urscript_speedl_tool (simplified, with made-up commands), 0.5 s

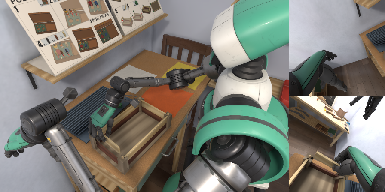R -158 641 497, -2 99 -11, -68 -10 -73, 4, tips 15 37 125, 21 55 126, 4 55 125, -13 66 121, -28 69 109. L -288 474 316, 0 100 0, 94 0 -33, 96, tips 15 12 123, 21 -106 124, 4 -106 125, -13 -107 122, -28 -104 102. Base. Camera 1585, 0 65 76, 100 0 0

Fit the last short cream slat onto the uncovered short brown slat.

right: speedl(in_tool([0.009, 0.001, 0.015, 0.00, 0.01, -0.05]), a=5)
right: rq_move(255)
right: set_thumb([0.000, 0.000, 0.000])
right: set_index([0.000, 0.000, 0.000])
right: set_middle([0.000, 0.000, 0.000])
right: set_ring([0.000, 0.000, 0.000])
right: set_little([0.000, 0.000, 0.000])
left: speedl(in_tool([0.000, 0.000, 0.000, 0.00, 0.00, 0.00]), a=5)
left: rq_move(0)
left: set_thumb([0.000, 0.000, 0.000])
left: set_index([0.000, 0.000, 0.000])
left: set_middle([0.000, 0.000, 0.000])
left: set_ring([0.000, 0.000, 0.000])
left: set_little([0.000, 0.000, 0.000])
set_base([0.000, 0.000, 0.000])
